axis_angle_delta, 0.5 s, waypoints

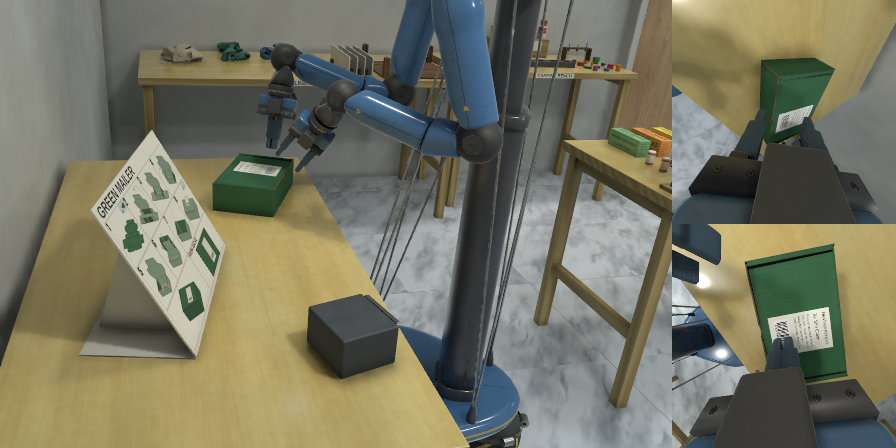R 448 -38 143, 7 32 -94, 100 -4 6, 3. L 377 86 153, 55 -28 -79, 81 -3 58, 50. Base. Camera 128 1596 671, 8 -91 -41, -99 -11 6

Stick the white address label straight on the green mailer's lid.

right position: 0.0 -10.7 1.1; rotation: -0.43 -0.90 -0.07 8.7; gripper: 5.2
left position: 0.0 0.0 0.0
base: 0.0 0.0 0.0
